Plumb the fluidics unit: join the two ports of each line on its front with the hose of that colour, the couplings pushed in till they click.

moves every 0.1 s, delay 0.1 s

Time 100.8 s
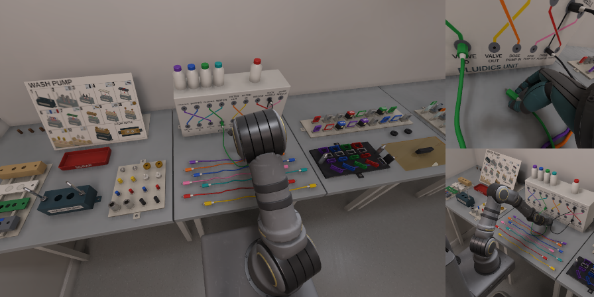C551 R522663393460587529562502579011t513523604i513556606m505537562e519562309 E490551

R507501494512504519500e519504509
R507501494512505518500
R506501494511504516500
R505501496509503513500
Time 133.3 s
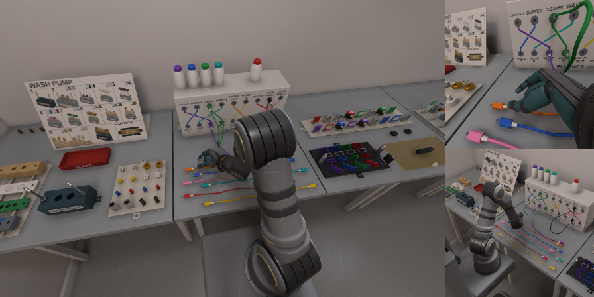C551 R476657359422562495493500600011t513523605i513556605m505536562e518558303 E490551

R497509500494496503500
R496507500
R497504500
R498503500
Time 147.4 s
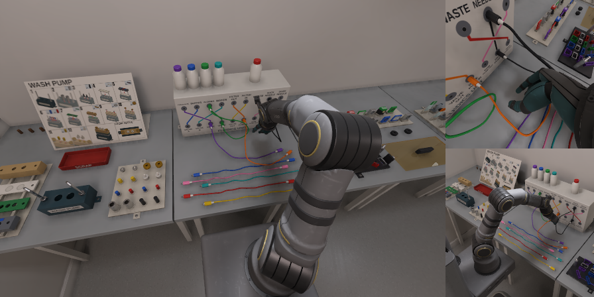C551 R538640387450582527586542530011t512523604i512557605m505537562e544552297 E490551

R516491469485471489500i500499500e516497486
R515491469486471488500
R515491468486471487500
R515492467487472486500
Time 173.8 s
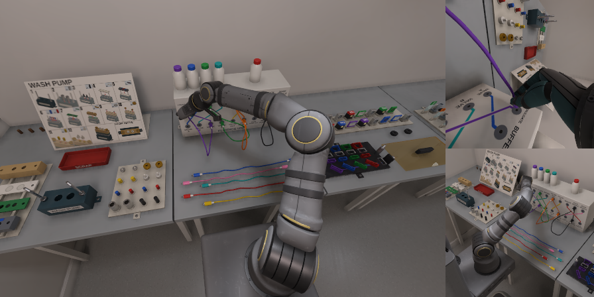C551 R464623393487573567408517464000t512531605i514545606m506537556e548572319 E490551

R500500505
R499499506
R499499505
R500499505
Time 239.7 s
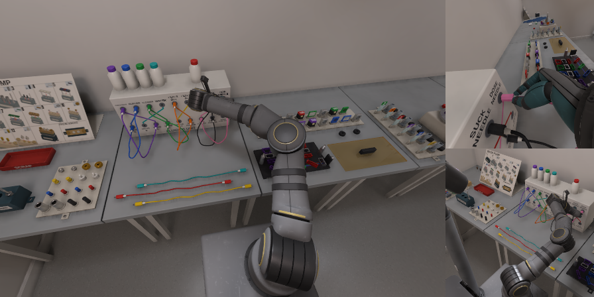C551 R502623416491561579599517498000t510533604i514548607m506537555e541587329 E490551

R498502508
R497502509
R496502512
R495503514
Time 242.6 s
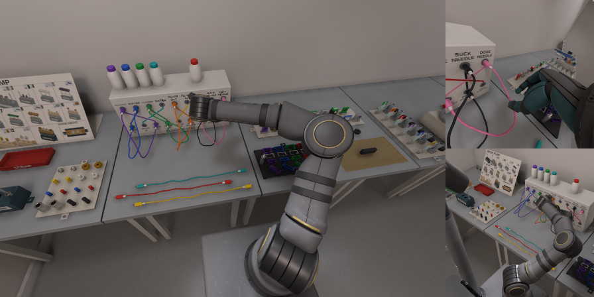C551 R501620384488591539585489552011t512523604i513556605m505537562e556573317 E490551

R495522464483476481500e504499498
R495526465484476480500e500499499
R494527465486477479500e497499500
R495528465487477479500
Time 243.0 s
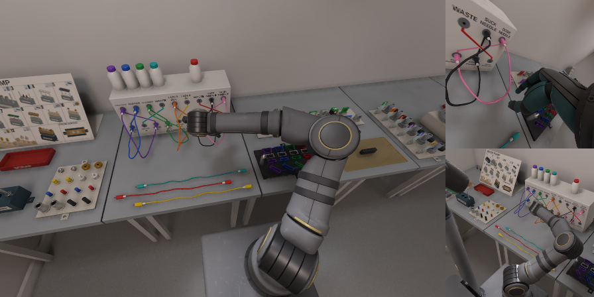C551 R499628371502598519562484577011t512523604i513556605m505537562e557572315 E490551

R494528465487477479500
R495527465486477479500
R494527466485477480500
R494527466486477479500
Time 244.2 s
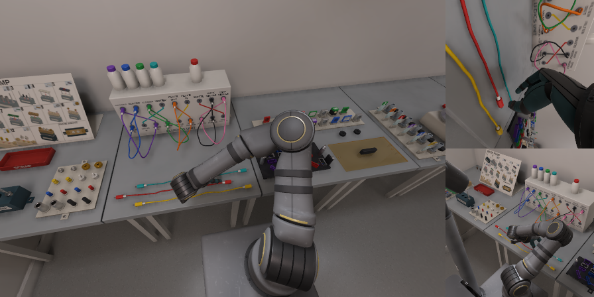C551 R497655340565575511479504598011t512523604i513556605m505537562e540575322 E490551

R504510500
R503506501500499499500
R503503501
hold
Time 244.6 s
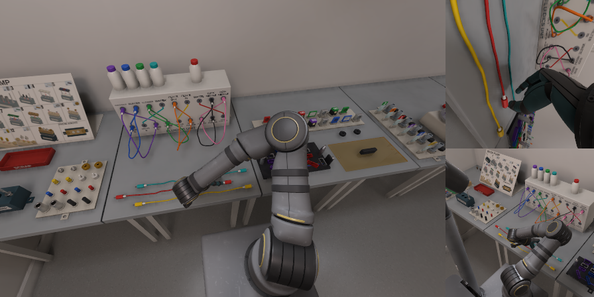C551 R498659340568572513475507596011t512523604i513556605m505537562e538576323 E490551

hold
hold
R500500500
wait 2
R502502501
R504505501
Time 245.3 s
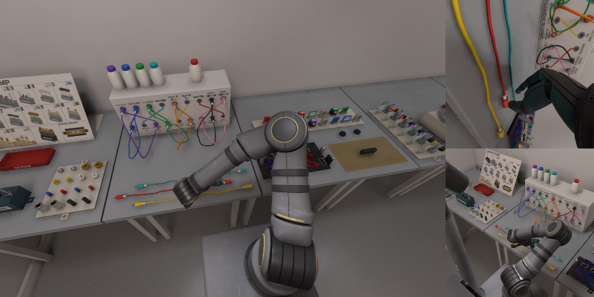C551 R498659340568572513475507596011t512523604i513556605m505537562e538577323 E490551

R507510502499501500500
R508514502
R508515502
R505514501
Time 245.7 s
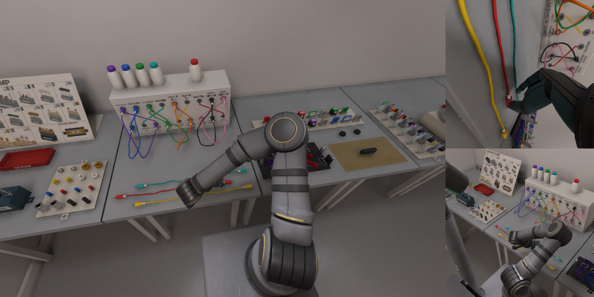C551 R500663341568572512475507597011t512523604i513556605m505537562e538578324 E490551

R504510500
R502506500
hold
hold
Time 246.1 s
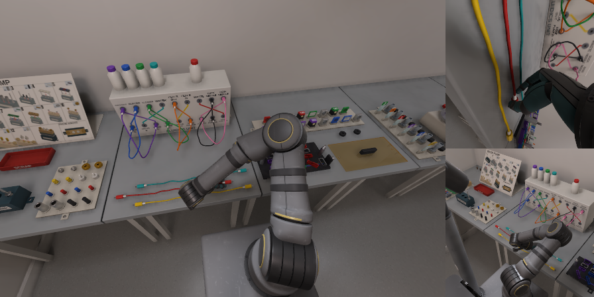C551 R501665341568572512475507597011t512523604i512555605m505537562e538579325 E490551

Rt500503500i500498500
Rt500505500i500495500
hold
Rt500504500i501495500
Rt500504500i501493500
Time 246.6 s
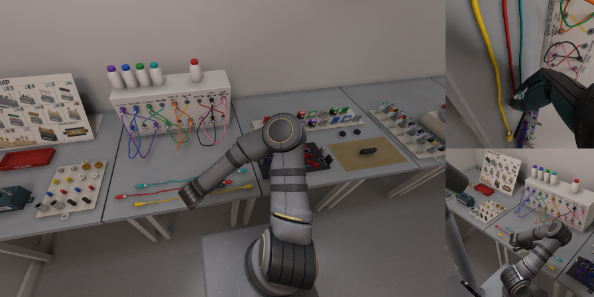C551 R501665341568572513475507597006t513527604i512554606m505536562e537579325 E490551

Rt500504500
Rt500504500i501492499
Rt500504500i501490499
Rt500504500i502490498
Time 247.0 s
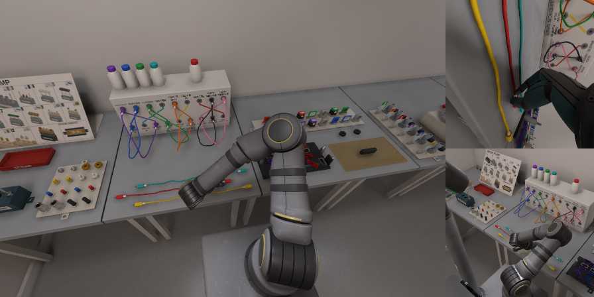C551 R501665341568572513475506597001t513531604i513552607m505536562e537579325 E490551

Rt500504500
Rt500501500i501493498
Rt501505498i502490497m500500499
Rt501507497i502487496m500500497
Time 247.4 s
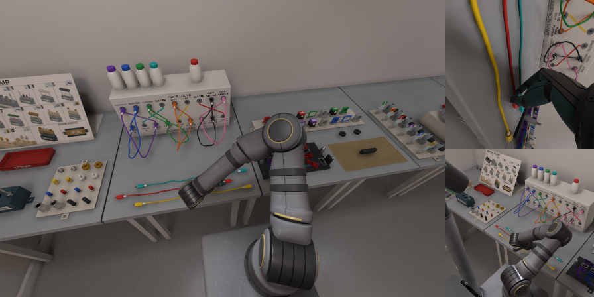C551 R501665341568572513475506597000t513532605i513549607m505536562e537579325 E490551

hold
Rm501500497
Rm501500497
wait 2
R501500499m500500497
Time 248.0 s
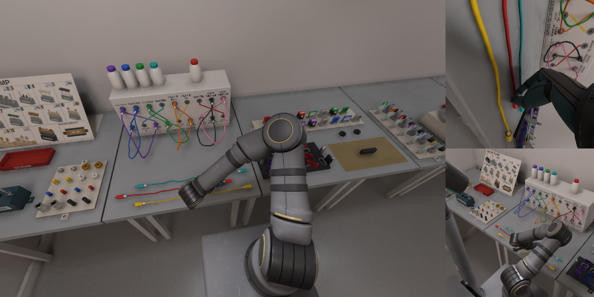C551 R501665341568572513475506597000t513533604i513548607m506537557e537579325 E490551

R500497499
R499491501500499500500e504497498
R499484504501497499500t500506498i502490497m500501499e506493496
R499478508503494497500t500504499i501492498m500501500
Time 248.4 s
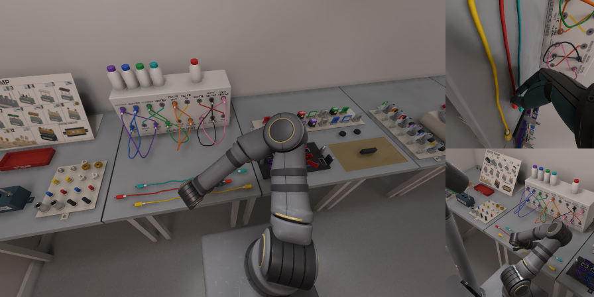C551 R501664341568572513475507597000t513532604i513547606m506537555e538579325 E490551

R500474512504490496500m500500501
R501471517506486494500m500500502
R503470520507483494500t500506499
R503470522508481493500e515477479
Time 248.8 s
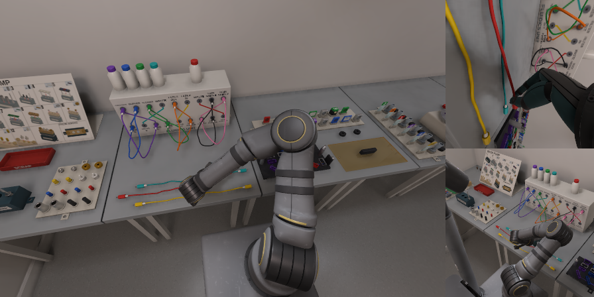C551 R500655346569568525463503593000t513530605i514546606m506537556e541573321 E490551

R504470524509481494500e518478477
R504470525509480494500t500508498i501492498e521478474
R505469525508480495500e523478469
R505468526507480495500e526478465
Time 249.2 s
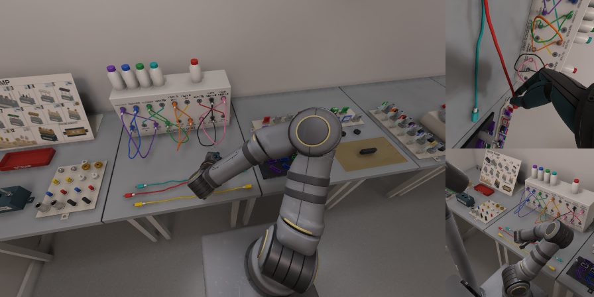C551 R501644355565559547443498582000t513530605i514546606m506537556e546565313 E490551

R505467527505479496500e529481462
R506467528504478496500e531486463
R506469529504478497500e532492466
R506476531503478497500e531500474
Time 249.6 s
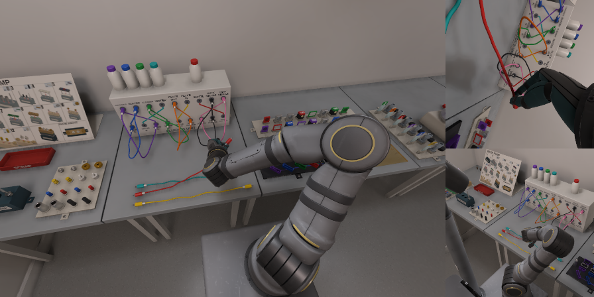C551 R502633365554553566424497565000t513531605i513546606m506537556e556558301 E490551

R507484534501479497500e528506483
R507493537499479497500e525511493
R508501539497479496500e520513501
R507507540496479495500
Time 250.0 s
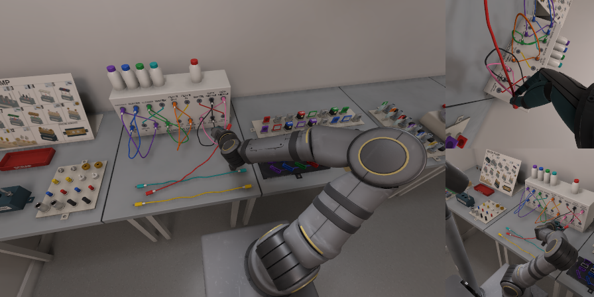C551 R504627377537551578410499544000t513531605i513546606m506537556e566559294 E490551

R507511540494479494500
R506512539492480493500t501508497i502491497
R506513538491481492500t501509497i502490497
R505513535491481491500t501510497i502489496m500500499
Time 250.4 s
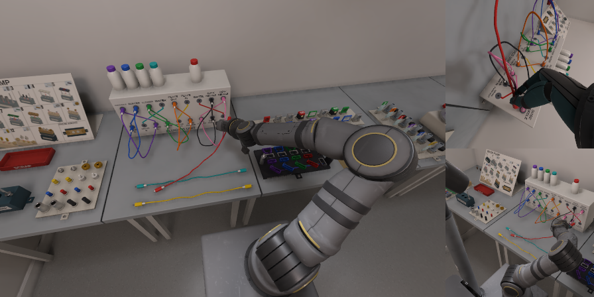C551 R505631391522554581403509520000t513531605i514546606m506537556e567562298 E490551

R503513532491482490500
R502514527491483489500t500510497m500500498
R500515522490484488500
R500517517491485486500t500509498i501490497
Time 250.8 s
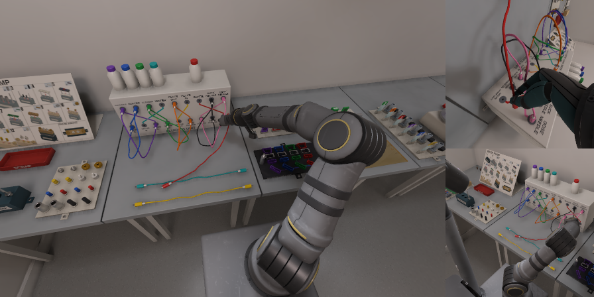C551 R506636401512561579403522497000t513531605i514546606m506537555e556561305 E490551

R500519514491486485500t500508498i501491497
R499521512492486484500t500507498i501491497m500500501
R499521511492487484500
R499519511494489486500m500500502
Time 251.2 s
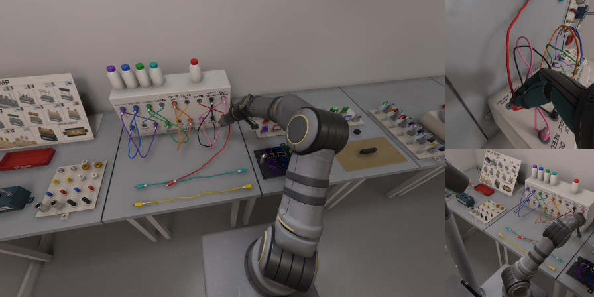C551 R505643406509567574410538478000t513529606i514544606m506537555e545564312 E490551

R499516511496491488500
R499512510498494492500
R499508508499496495500
R499504506
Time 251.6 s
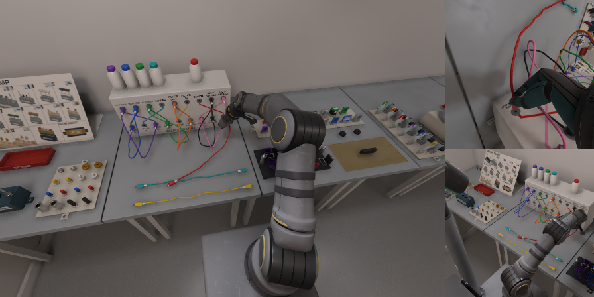C551 R505648410511569572419548466000t513529606i514543605m506537556e539569318 E490551

R499502504
R499500503500500499500
hold
hold
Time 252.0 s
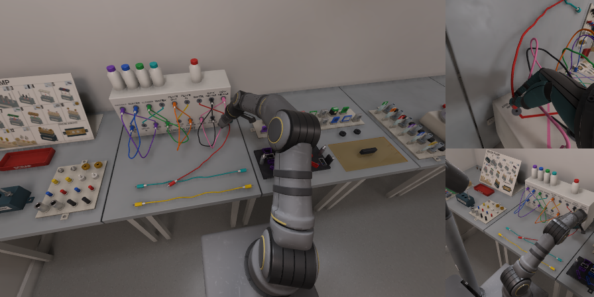C551 R505649411511569572420549465000t513529606i514543605m506537556e538571319 E490551

hold
R499499501
R498498502
R498498504
R498499505
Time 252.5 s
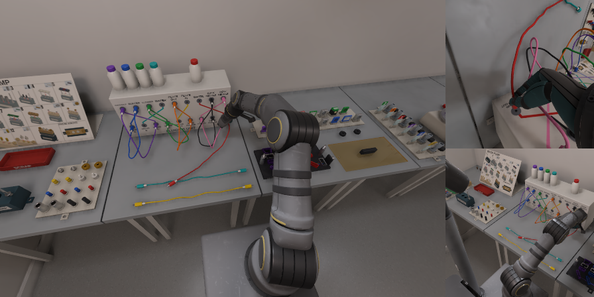C551 R504649411511569572420549466000t513529606i514543605m506537556e537571320 E490551

R499500505
R499500505
R500499505
R500500505
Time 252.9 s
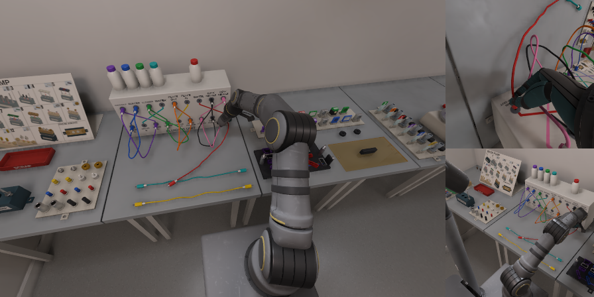C551 R504649413512569572420549466000t513529606i514543605m506537556e537572321 E490551

R500500504
hold
hold
hold
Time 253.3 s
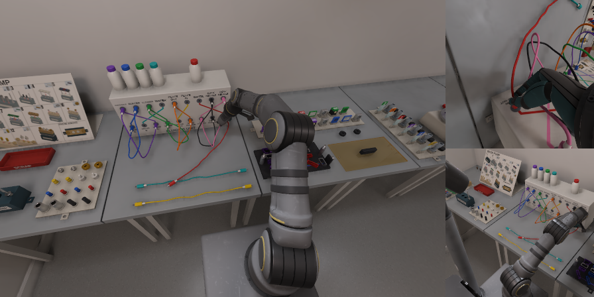C551 R503649414512569571420549466000t513529606i514543605m506537556e536573321 E490551

R498501503t500512497i502492498
R497501503
R496502503t500513496i502491497m500500499
R495502504
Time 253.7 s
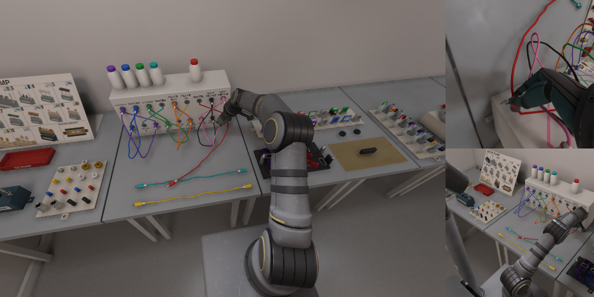C551 R503649414512569571420549466000t514530606i515544606m506537556e536573322 E490551

R495502504m500500499
R495502505
R496502506
R497501507
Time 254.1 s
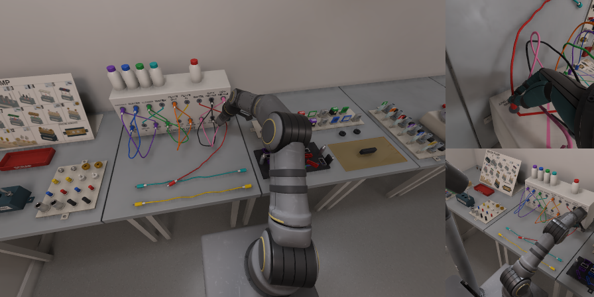C551 R502649415512569571420549466000t517531605i516545606m506537555e535574322 E490551

R498501508
R499500509
hold
hold
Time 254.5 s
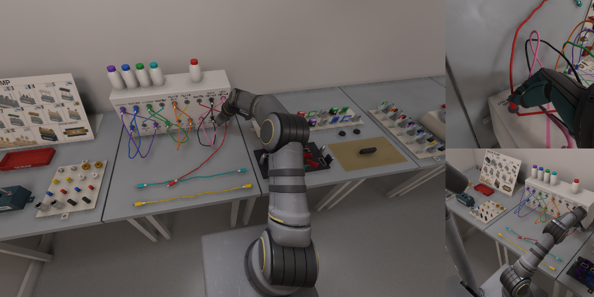C551 R501649416512569571420549465000t519532605i516544606m506537554e535575323 E490551

hold
R499500508
R498500509
R498500512
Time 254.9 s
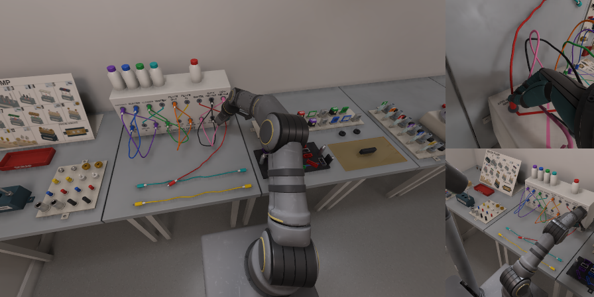C551 R501649416512570571420549465000t519532605i516544606m506537554e535575324 E490551

R498500514
R499499516
R500500513
R501501510
